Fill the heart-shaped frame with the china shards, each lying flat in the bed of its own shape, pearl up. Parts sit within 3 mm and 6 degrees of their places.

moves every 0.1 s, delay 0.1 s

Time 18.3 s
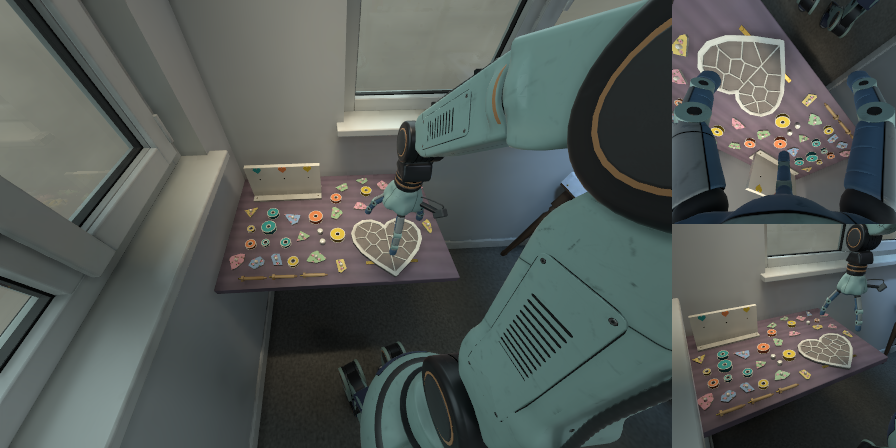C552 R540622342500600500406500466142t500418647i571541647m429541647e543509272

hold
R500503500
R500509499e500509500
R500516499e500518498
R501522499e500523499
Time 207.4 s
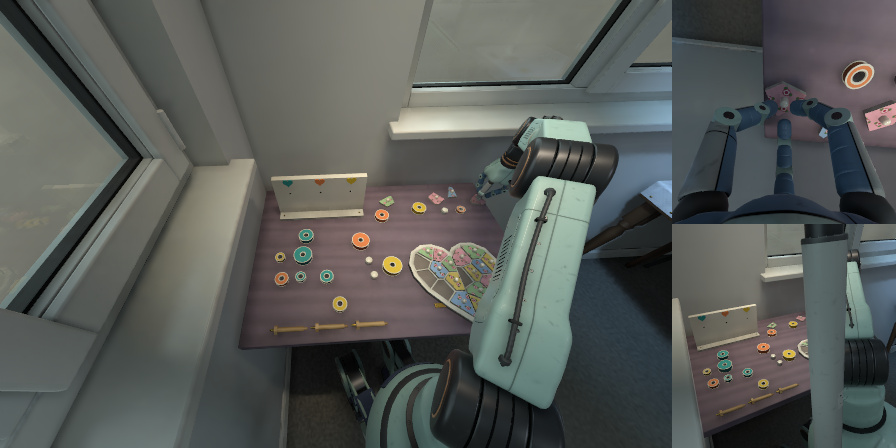C552 R637649396501599510407497537017t500483647i515508646m486509647e589560322

R500513500
hold
hold
hold
hold
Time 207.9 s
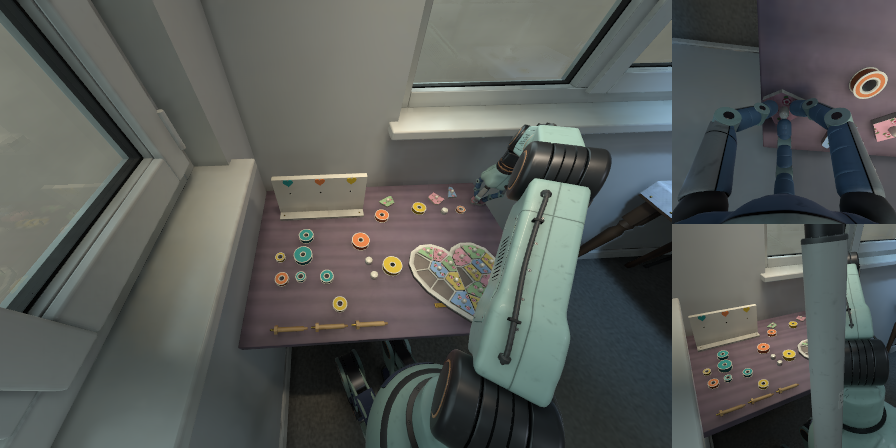C552 R637653397501599510407497537017t500483646i514508646m486509647e590563323

Ri501501501
Rt500505500i497498501m504497500
hold
Rt500505500i496498500m504497500
R501502500t500505500i495498500m500499500
Rt500499500i496498500m500500499
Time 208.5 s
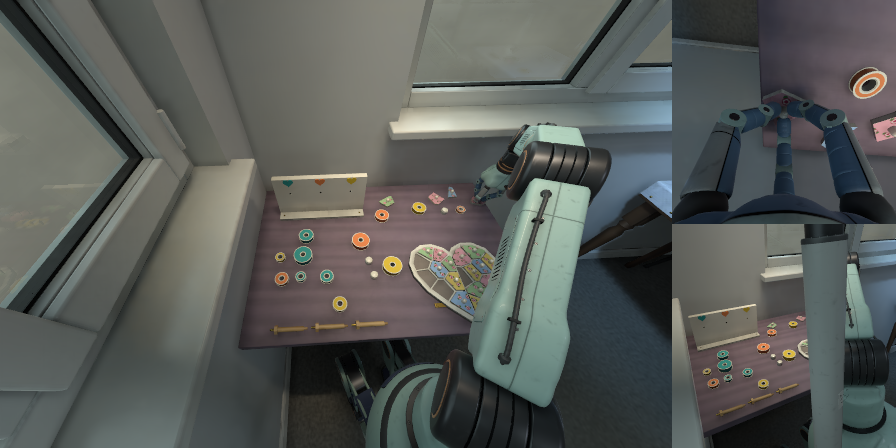C552 R637653397501599510407497537009t500488647i510506647m488507647e590563323

Rt500501499i498499499m504497498
Rt500505497i495496496m509494495
Rt500509496i492495495m513493494
R500500500i492495495
R500491500t500507497
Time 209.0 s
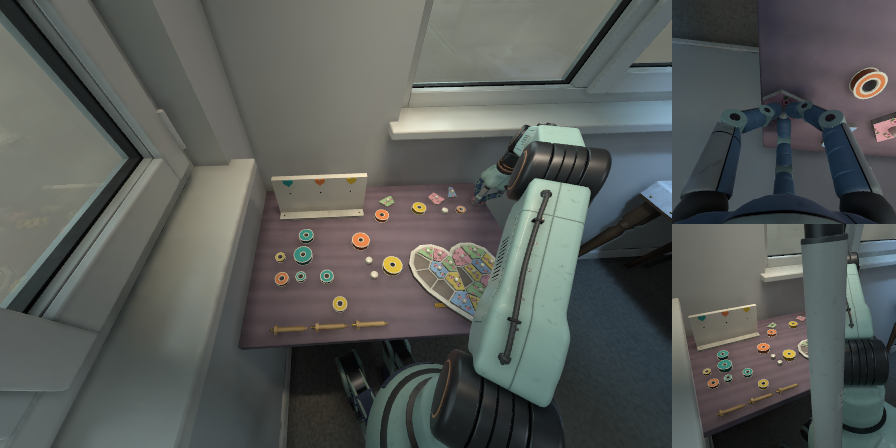C552 R637653397501599510407497537007t500489646i509505646m489507647e590563322

R498482498499499499500t500506497i493496496m509494495
R491473491499498499500t500505498i494497497m507495496
R481471483500496500500i494498497
R472480473500495500500
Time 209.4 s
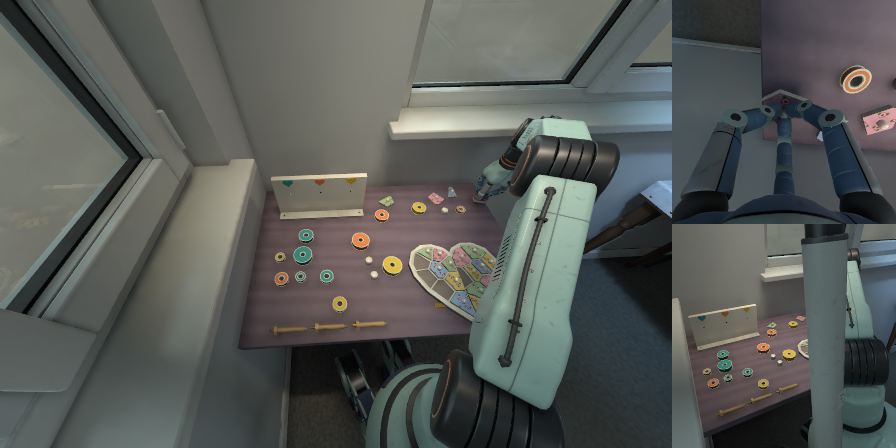C552 R636647395501600510407498536007t500489646i510505646m490507647e587557321

R466492467500494500500t500506497i492497496m508494495
R462498464499493500500i493497497m507494496
R462500464499492501500i492497496m508494495
R462500464499492501500t500507496i491496495m509493494
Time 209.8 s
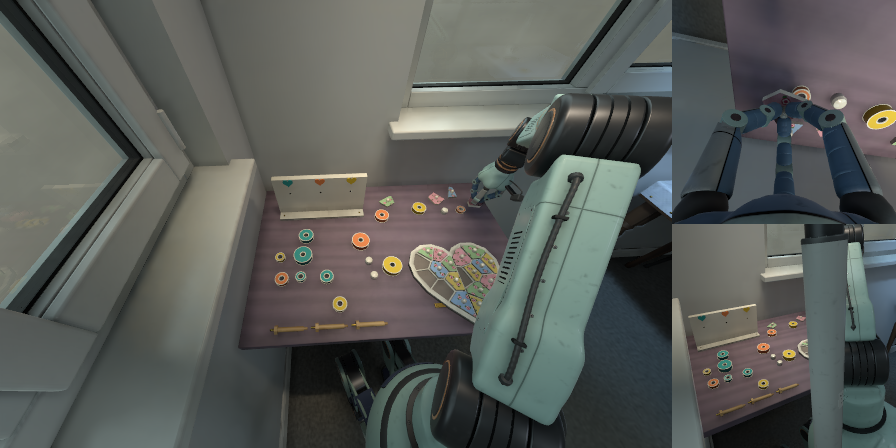C552 R621641382501599510404498528007t500489646i510505646m489507647e577539312

R462500463499492500500m510493494
R461500463499491500500
R462500464499491501500
R462500464499492501500
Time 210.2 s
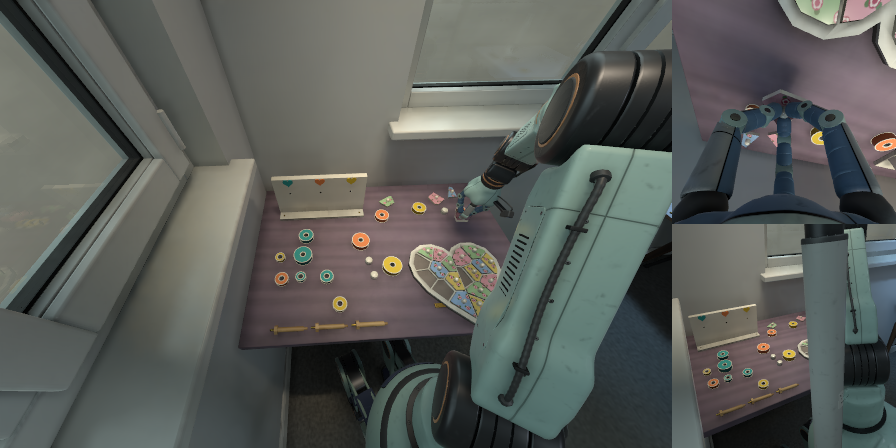C552 R604641366500599510401498515006t500489646i509505646m489506647e566526302

R462500463499492501500
R462500464500492500500
R462500464500492500500
R462500464499493501500
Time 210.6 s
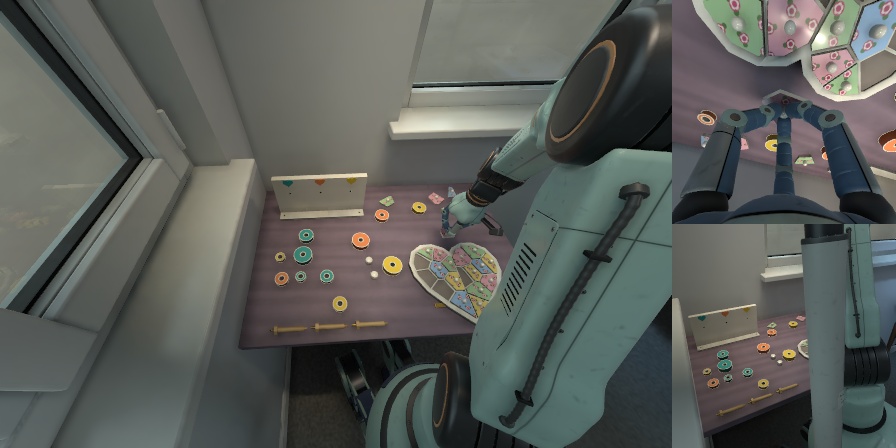C552 R588641351498599510400498503006t500489646i509505646m489506647e557518291

R464500466499493501500
R468503469499494501500
R473506474500496500500
R482510483t500506497i493497496m508494495
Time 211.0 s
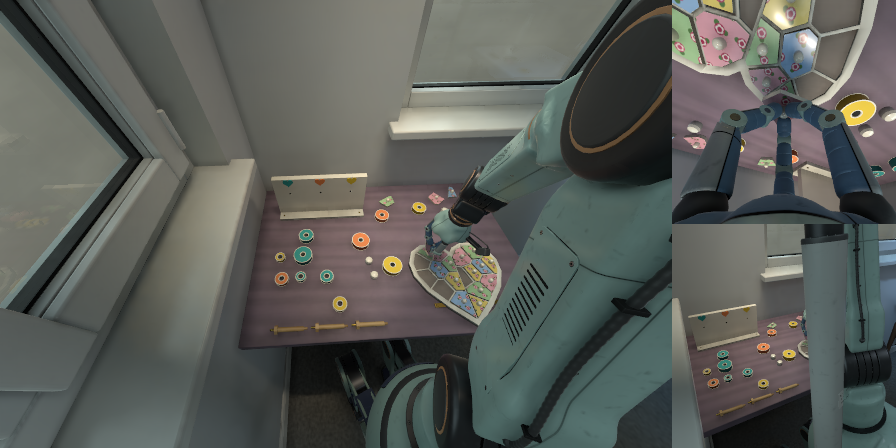C552 R572642336497599510400498493006t500489646i509505646m489506647e550512280

R490512491t500505498i494498497m507494496
R496510497499500501500
R499507499
R500504500
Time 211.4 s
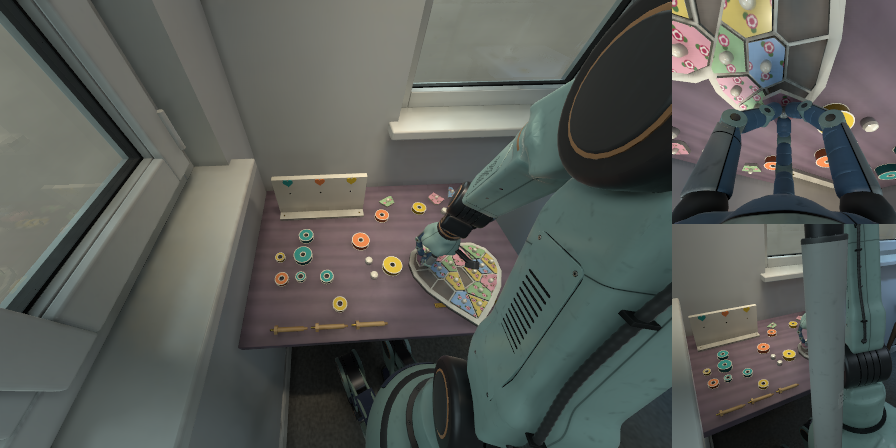C552 R566646331497600509400498491007t500489646i510505646m489506647e548512280

R500503500
R500502500
hold
hold
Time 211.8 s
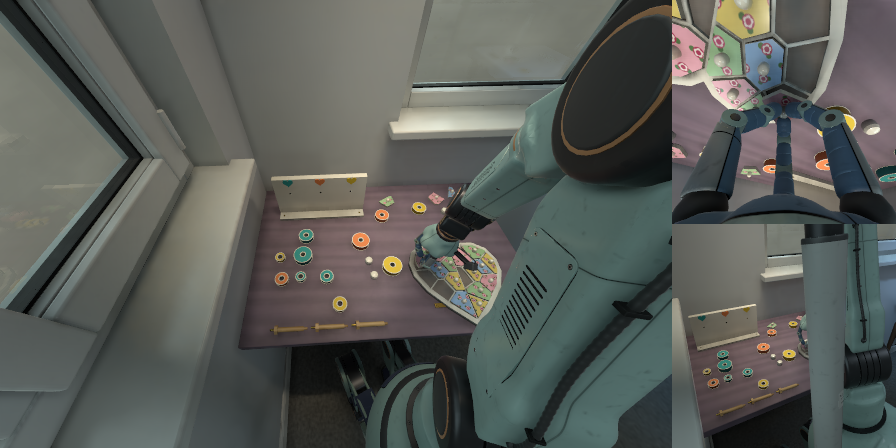C552 R566648331496600509400497491007t500489646i510505646m489506647e549513281

R500503499500503500500
R499505498500506500500
R499505498
R500505500
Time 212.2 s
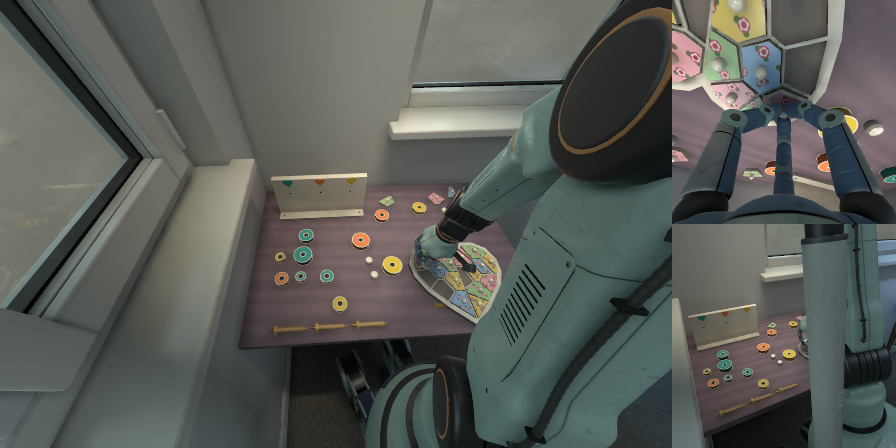C552 R566649331497600509400497496007t500489646i510505646m489506647e549513282

R500504500
R500503500
R500503500
R500503500
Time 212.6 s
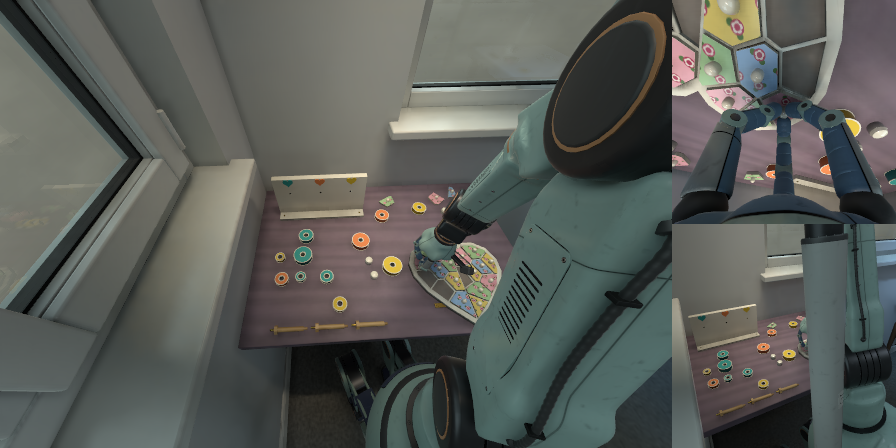C552 R566651331497600509400497496007t500489646i510505646m489506647e549514284

hold
Rt500506497i493497496m509494495
Rt500507497i492497496m510493495
Rt500507496i491496495m510493494
Rt500506498i493497497m507495496
Rt500502499i498499499m503498499
Rt500499500i501501500m499501500
R499500500t500496500i503502500m497502500
R499498501500501500500t500496500i504502500m497502500
R500490501t500497500
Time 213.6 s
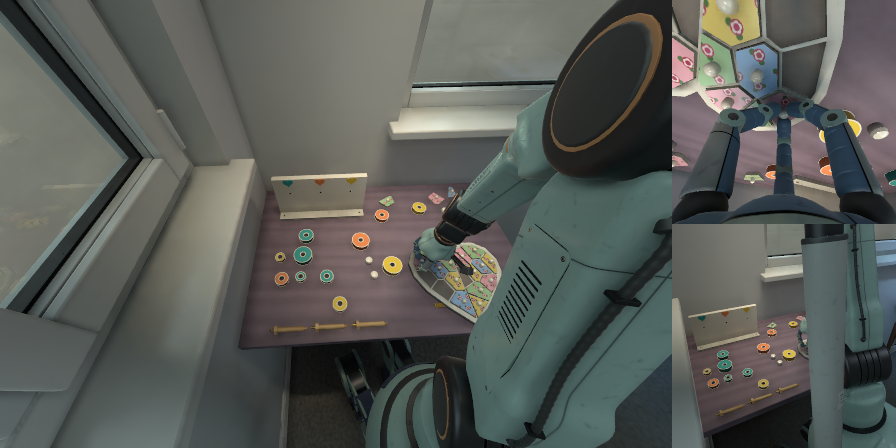C552 R566651331497600509400497497012t500486646i511506646m487508647e549514284

R500481503500502500500t500498500
R497474513500510501500
R493473526500520502500i501501500
R490483538500528502500t500499500
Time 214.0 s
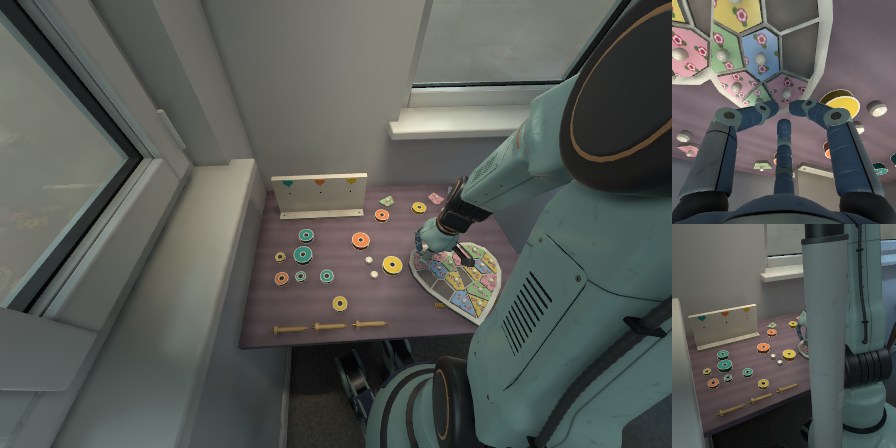C552 R565641337497599510401496513016t500484646i514508646m486509647e547511278

R488493547500533503500
R487499551500537503500
R487500551500539503500
R487500550501540504500m500500499
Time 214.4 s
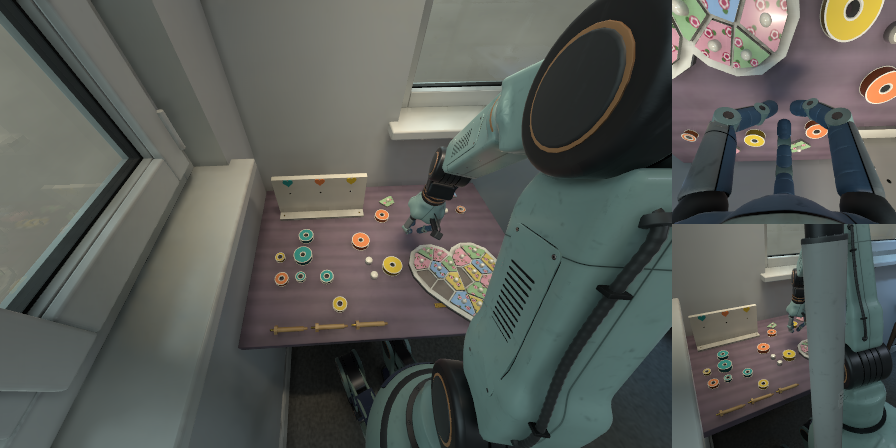C552 R560639355499599510417494555017t500483646i515508646m485509647e547515286

R487500551502540504500
R487500551502539504500i500500501
R487500551502537504500
R488500548502532504500
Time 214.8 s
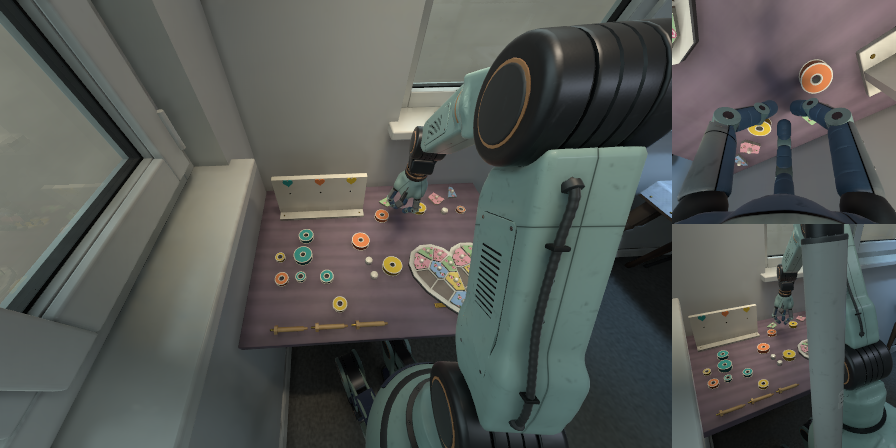C552 R555639380501599512467489594018t500483646i515508647m486509646e547525303

R490501543502526503500
R492503534501517502500
R494505525501509501500
R497506514501504500500
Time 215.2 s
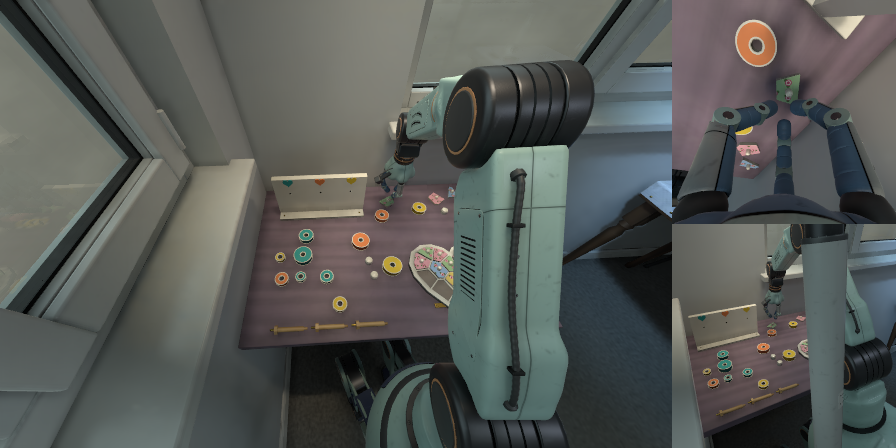C552 R551640395502599512495488599018t500483646i515508647m486509646e546534313

R499505504
R500503500
hold
R500501500
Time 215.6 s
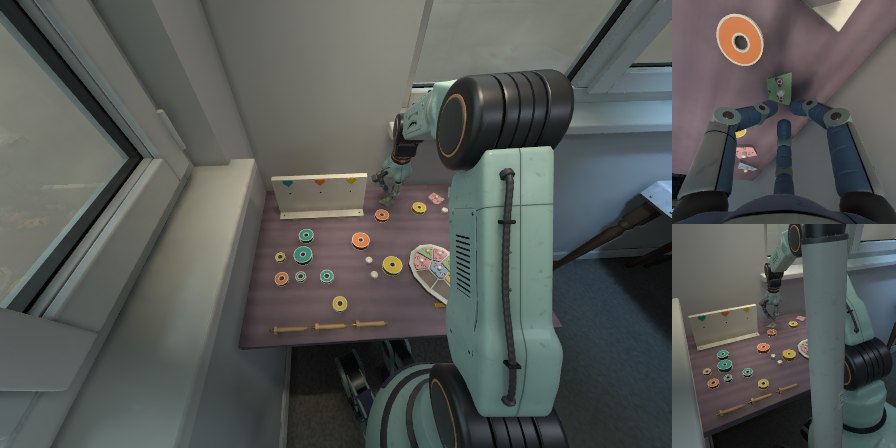C552 R551642397502599513496487599017t500483646i515508647m486509646e546535314

hold
hold
R499508499
R499517499
R499522499
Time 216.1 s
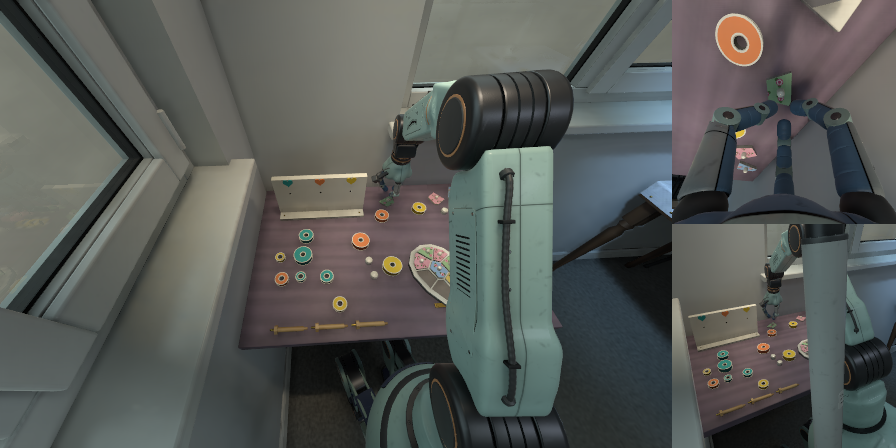C552 R551643397502599513496487599017t500483646i515508647m486509646e546535314

R499522500
R500519499
R500512500
R500506500
